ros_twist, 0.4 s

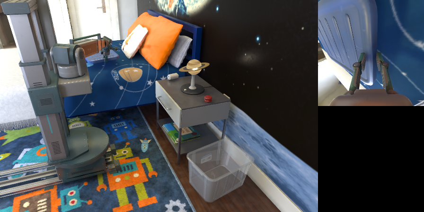R 322 626 651, -7 59 -81, 14 -80 -59, 28. Base. Camera 132 -1419 1275, 28 82 -49, 94 -33 0

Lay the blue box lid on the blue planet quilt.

twist: {linear: {x: -0.106, y: 0.216, z: -0.007}, angular: {x: -0.04, y: 0.00, z: -0.06}}
gripper: {position: 0.000}
cmd_vel: {linear: {x: 0.000, y: 0.000}, angular: {z: 0.000}}
